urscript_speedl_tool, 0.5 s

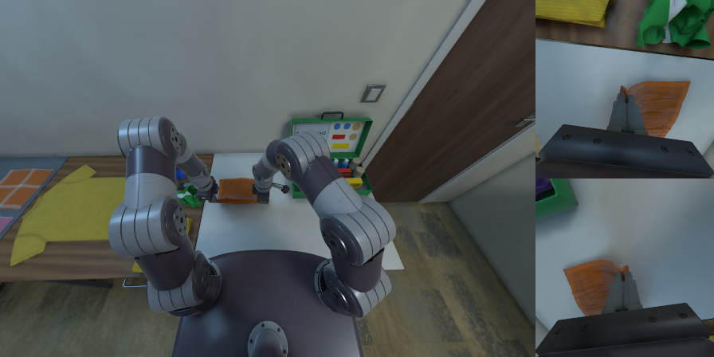R -16 713 388, -1 100 3, -5 3 -100, 4. L -249 714 394, 1 100 4, 5 -4 100, 5. Base. Head 0 54. Camera 835, 0 81 58, 100 0 0

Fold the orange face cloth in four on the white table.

speedl(in_tool([0.019, -0.047, -0.111, 0.07, 0.00, -0.17]), a=5) # right
rq_move(241) # right
speedl(in_tool([-0.023, 0.002, -0.144, -0.11, 0.03, -0.23]), a=5) # left
rq_move(241) # left
set_base([0.000, 0.000, 0.000])
set_head([0.00, 0.00])
